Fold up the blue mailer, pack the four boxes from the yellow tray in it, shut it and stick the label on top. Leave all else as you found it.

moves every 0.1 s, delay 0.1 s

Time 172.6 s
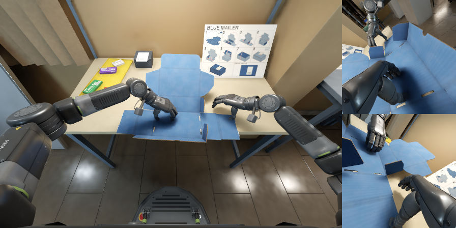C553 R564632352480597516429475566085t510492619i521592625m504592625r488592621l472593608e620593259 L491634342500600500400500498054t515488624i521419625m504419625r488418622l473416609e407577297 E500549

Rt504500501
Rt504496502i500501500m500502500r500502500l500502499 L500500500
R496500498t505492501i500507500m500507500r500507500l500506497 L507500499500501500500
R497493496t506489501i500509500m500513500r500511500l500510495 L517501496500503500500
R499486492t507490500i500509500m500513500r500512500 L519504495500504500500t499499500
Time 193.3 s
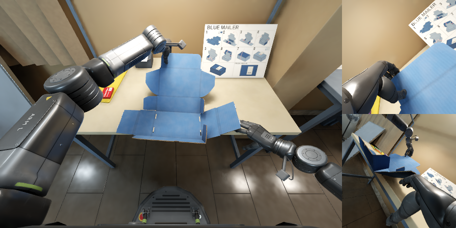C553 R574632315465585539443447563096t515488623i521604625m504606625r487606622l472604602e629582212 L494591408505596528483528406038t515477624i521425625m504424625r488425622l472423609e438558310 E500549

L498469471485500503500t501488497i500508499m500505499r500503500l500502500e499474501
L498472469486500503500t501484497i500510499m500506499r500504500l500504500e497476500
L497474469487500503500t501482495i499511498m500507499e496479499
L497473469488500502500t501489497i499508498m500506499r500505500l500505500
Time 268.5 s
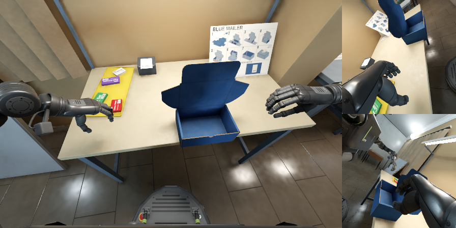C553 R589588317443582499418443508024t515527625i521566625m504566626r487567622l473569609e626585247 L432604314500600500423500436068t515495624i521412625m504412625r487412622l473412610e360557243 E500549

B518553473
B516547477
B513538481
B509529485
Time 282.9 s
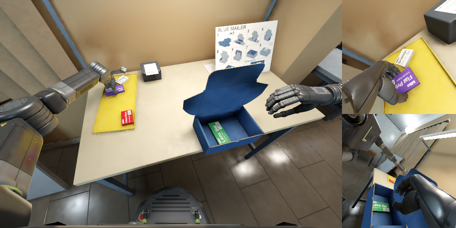C553 R589589317443582499418443508024t515527625i521566625m504566626r487567622l473569609e628585247 L414634396500600500537500407053t516487624i521419625m504419625r487420622l473421610e403571297 E500549

hold
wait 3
L499499498
hold
hold
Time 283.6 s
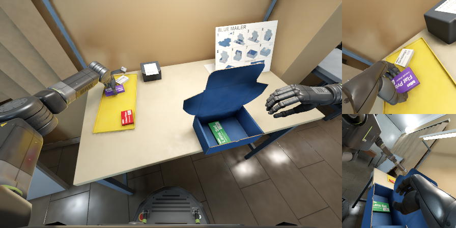C553 R589589317443582499418443508024t515527625i521566625m504566626r487567622l473569609e628585247 L414634395500600500537500407053t516487624i521420625m504420625r487420621l473424610e403571297 E500549

hold
L499478499
L502457496500501500500e487478498
L513446485500506500500
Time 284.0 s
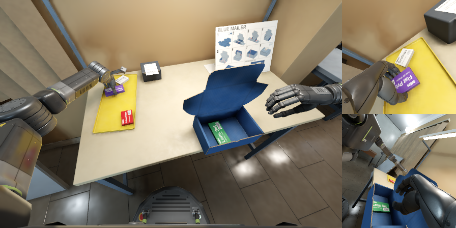C553 R589589317443582499418443508024t515527625i521566625m504566626r487567622l473569609e628585246 L414629395500600500537500407053t516487624i521420625m504420625r487420621l473424610e400567296 E500549

L527453470500512500500
L538462458500517500500t499485498r501502500
L544468452499520499500
L548476448499521499500
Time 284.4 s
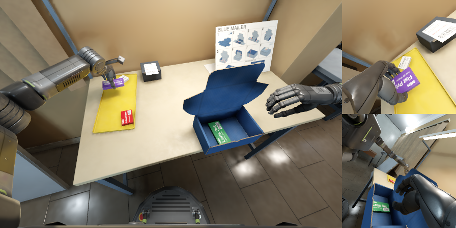C553 R589588317443582499418443508024t515527625i521566625m504566626r487567622l473569609e628584247 L423613386499600501524501403053t516487624i521420625m504420625r487420621l473424610e392562291 E500549

L550482447499521500500e484493486
L551489446499522500500e488494489
L552494445499522500500e493497493
L553497445499522499500e496500496
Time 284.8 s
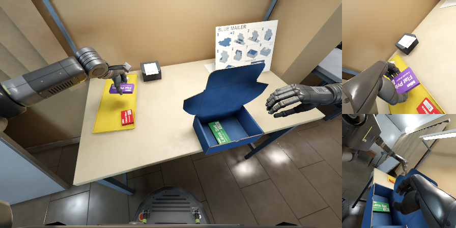C553 R589588317443582499418443508024t515527625i521566625m504566626r487567622l473569609e628584247 L445606363499600501491501400053t515487624i521420625m504420625r488420621l473424610e384559284 E500549

L553499445499522499500
L553499446499522499500
L553499446499522499500
L552499446500522500500
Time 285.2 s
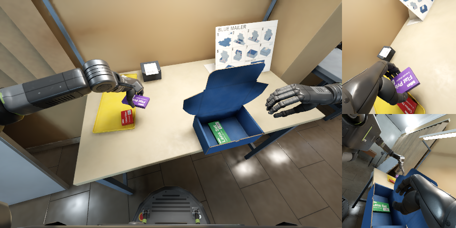C553 R589588317443582499418443508024t515527625i521566625m504566626r487567622l473569609e628585247 L464605344500600500466500406053t515487624i521420625m504420625r488420621l473424610e385560285 E500549

L553499446500522500500e518503517
L552499446499522500500e525501521
L552499448499522499500e530502523
L556499453499522499500e539504527
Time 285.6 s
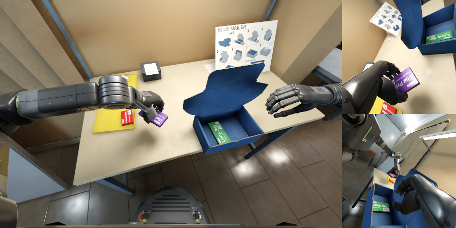C553 R589588317443582499418443508024t515527625i521566625m504566626r487567622l473569609e628585247 L485605324499600501440500420053t515487624i521420625m504420625r488420621l473424610e392561291 E500549

L561499462500522499500e550504530
L566499478500521500500e559503530
L570500494500519500500e564501527
L570500509500517499500e564499521
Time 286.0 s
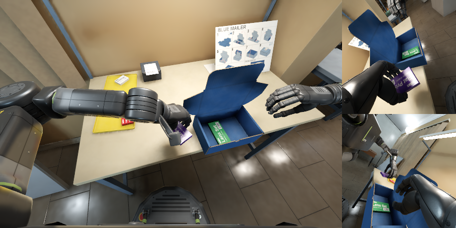C553 R589588317443582499418443508024t515527625i521566625m504566626r487567622l473569609e628585247 L512606309499600500417499444053t515487624i521420625m504420625r488420621l473424610e417562306 E500549

L570500519500516499500
L569499524500515499500
L567502525500514499500
L556514521500512499500
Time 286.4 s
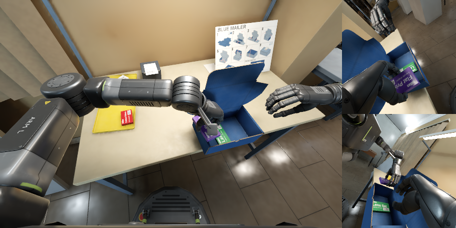C553 R589588317443582499418443508024t515527625i521566625m504566626r487567622l473569609e628584247 L537606315499600500408499462053t515487624i521420625m504420625r488420621l473424610e436562310 E500549

L543529516501509499500
L523544510501505499500
L507551505e511527493
L499546502e502523494
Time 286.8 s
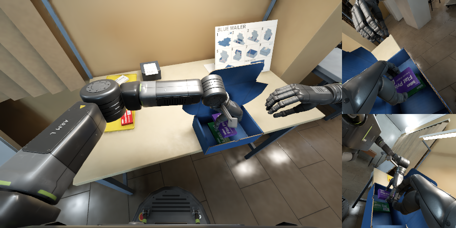C553 R588588317443582499418443508024t515527625i521566625m504566626r487567622l473569609e627584247 L556619321499600500403499475053t515487624i521420625m504420625r488420621l473424610e454570308 E500549

L497533500
L498517500
hold
hold
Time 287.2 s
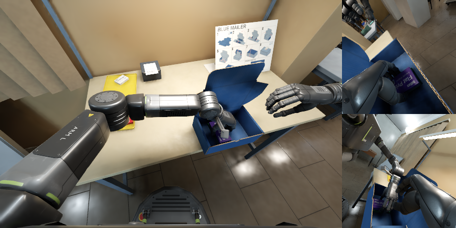C553 R588588317443582499418443508024t515527625i521566625m504566626r487567622l473569609e628584247 L556631321500600500403500475053t515487624i521420625m504420625r488420621l473424610e454575306 E500549

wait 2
L499499499
Lt500492500i500504500m500502500r500501500
L499498499t501500500i500501500m500501500r500501500
L499484499t500501500i500499500m500499500r500499500l500499500
L500462498t500501500i500498500m500498500r500498500l500498500
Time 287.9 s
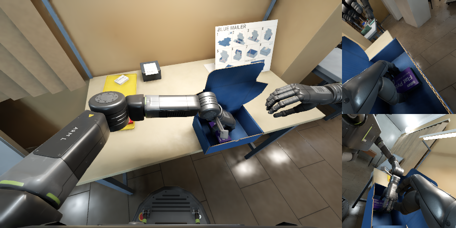C553 R588588317443582499418443508024t515527625i521566625m504566626r487567622l473569609e628584247 L555630322500600500403500475055t516489624i521419625m504420625r488420622l473424610e454574307 E500549

L496445496500499500500t499501500i500497500m500497500r500497500l500497500
L488441492500497500500t500502500i500497500m500497500r500496500l500496500e489468508
L472454488500492500500t500505500i500495500m500495500r500494500l500491500e475473507
L453472483500486500500t500509500i500490500m500490500r500489500l500486498e458484504
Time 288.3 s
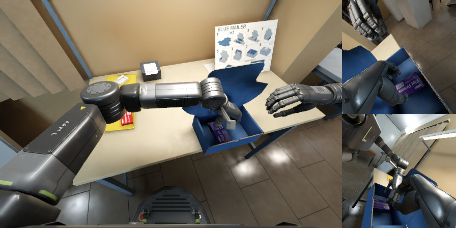C553 R588588317443582499418443508024t515527625i521566625m504566626r487567622l473569609e628584247 L553611320500600500404500472060t515491624i521416625m504416625r488416622l473420610e448563310 E500549

L438489479500482500500t500514500i500486500m500486500r500487500l500485496e446495500
L433496478500481500500t500514500i499489501m500486500r500488500l500487495e444499496
L432498478499480500500r500491500l499491496e445501492
L432498480499479500500i500496500m500495500e446502487
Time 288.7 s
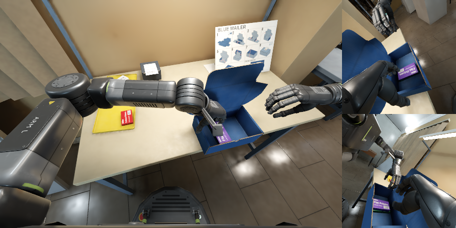C553 R588588317443582499418443508024t515527625i521566625m504566626r487567622l473569609e628585247 L533606313500600501412501453087t515504625i521402626m504403625r488403622l473404606e432562309 E500549

L431498488499478501500r500497500e446500483
L430498498500477501500e445497479
L432500511499476501500
L434501523499475501500
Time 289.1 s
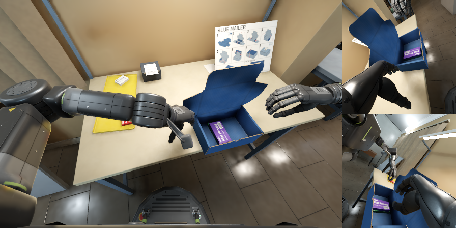C553 R589588317443582499418443508024t515527625i521566625m504566626r487567622l473569609e628585247 L506605308500600501430501429094t515508624i521400626m504398625r488398622l472399604e409562303 E500549

L437502533499475501500
L440502538500475500500
L442504539500474500500e469496474
L442508539500473501500
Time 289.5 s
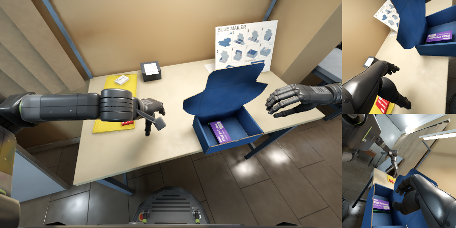C553 R589588317443582499418443508024t515527625i521566625m504566626r487567622l473569609e628585247 L481606319500600500458500409094t515508624i521400626m504398625r488398622l472399604e391562291 E500549

L444512539500472501500
L446517537500471501500
L446522537501470500500
L447525537501469500500e496507493
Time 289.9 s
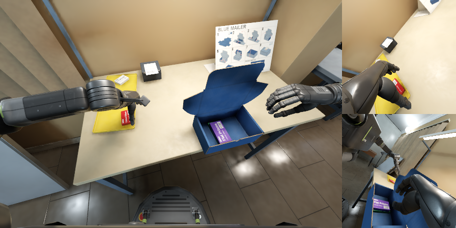C553 R589588317443582499418443508024t515527625i521566625m504566626r487567622l473569609e628584247 L459610335500600499495499400094t515508624i521400626m504398625r488398622l472399604e383562283 E500549

L459520528500476500500
L478510515500487501500
hold
hold
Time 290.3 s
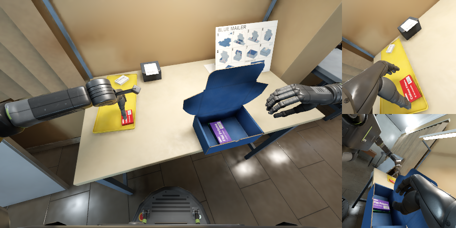C553 R589588317443582499418443508024t515527625i521566625m504566626r487567622l473569609e628585247 L443618346500600499528499404094t515508624i521400626m504398625r488398622l472399604e382565281 E500549

hold
hold
L500519498
L500538498
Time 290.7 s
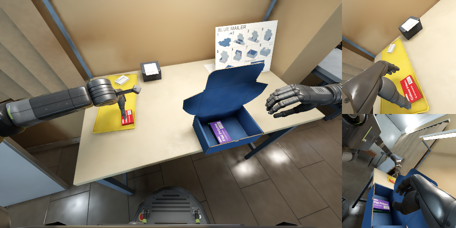C553 R589588317443582499418443508024t515527625i521566625m504566626r487567622l473569609e628585247 L443618346500600500527500404094t515508624i521400626m504398625r488398622l472399604e382565281 E500549

L499543498
L499532499
L499517499
hold
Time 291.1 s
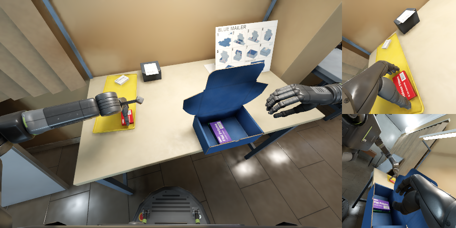C553 R589588317443582499418443508024t515527625i521566625m504566626r487567622l473569609e628585247 L443633346499600500527500404094t515508624i521400626m504398625r488398622l472399604e383572280 E500549

hold
Lt500497500m500503500r500502500
Lt500495500i500501499m500505500r500504500l500502501
Lt500495500r500504500
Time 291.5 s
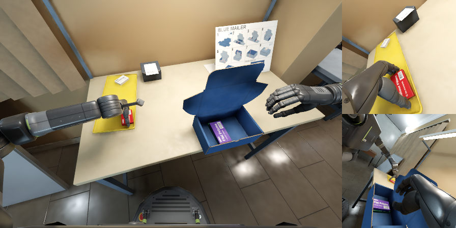C553 R589588317443582499418443508024t515527625i521566625m504566626r487567622l473569609e628585247 L443634346500600500527500404090t515505625i521400626m504400625r488400622l472399604e383572280 E500549

Lt500495500m500505500r500504500
Lt499500500i500494498m500505500r500504500l500501501
Li500493498m500505500r500504500
L499500499m500505500r500504500l500502501
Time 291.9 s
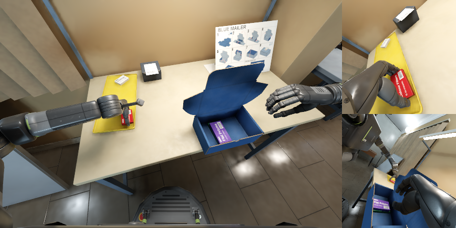C553 R589588317443582499418443508024t515527625i521566625m504566626r487567622l473569609e628585247 L443634346500600500527500404086t515504624i521401626m504406625r488405622l472401605e383572280 E500549

Lt500494501i500497499m501500500r500501500l500504502
Lt501488502i500502501m501500500
Lt501482501i500505501m500502500
Li500504501m500505500r500502500
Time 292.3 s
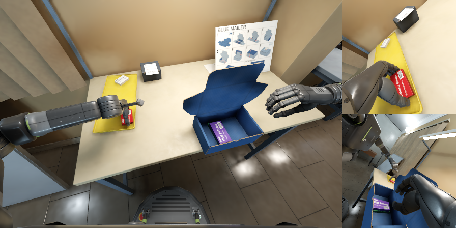C553 R589588317443582499418443508024t515527625i521566625m504566626r487567622l473569609e628585247 L443634346500600500527500404084t515501625i521401626m504405625r488405622l472405607e383572280 E500549

Lt500488501i500503501m500507500r500504500
Lt499489500i500504501m500509500
hold
Lr500505501
Lt498487501m500507500
L500488499e499492502
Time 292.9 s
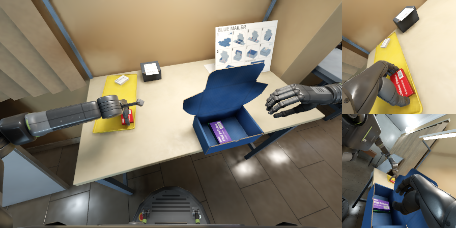C553 R589588317443582499418443508024t515527625i521566625m504566626r487567622l473569609e628585247 L443634346500600500527500404080t516500625i521403627m504405625r487405621l472405607e383572280 E500549

L500469499e496484502
L506455496500504500500i500502501r501503500e494480501
L516455487500510500500e496482501
L530460477500518500500
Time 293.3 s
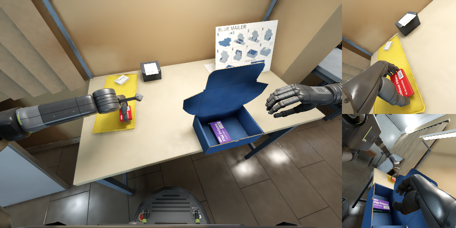C553 R589588317443582499418443508024t515527625i521566625m504566626r487567622l473569609e628585247 L444624345500600500526500403081t516500625i521403627m504405625r487406622l472405607e382567280 E500549

L541467469500525500500
L549472465500529500500
L553477462500530500500
L555482461499529499500e517493519
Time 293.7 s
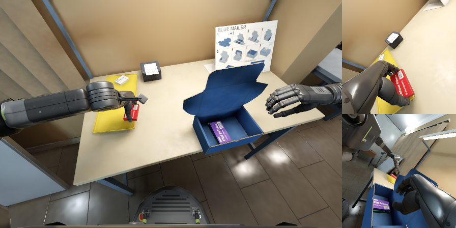C553 R589588317443582499418443508024t515527625i521566625m504566626r487567622l473569609e628585247 L462610333499600501490501400081t515500625i521403627m504406625r488406622l472405607e384562284 E500549

L556488460499528499500e523495523
L556493460500526499500e530498526
L556497460500525500500
L558498465500525500500
